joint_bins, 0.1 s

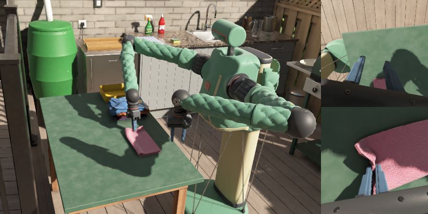R joints 102 50 -122 128 -95 53 -104, 580 -145 828, 0 26 -97, 0 97 26, 7. L joints 128 71 -122 133 -79 85 -51, 548 338 1033, 0 0 -100, 94 -34 0, 39. Torso joints 623. Base. Camera 1232 1521 1856, -40 -81 -44, -91 41 7

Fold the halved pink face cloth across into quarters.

131 124 130 128 131 135 132 17 128 128 128 128 128 128 128 91 128 128 128 128
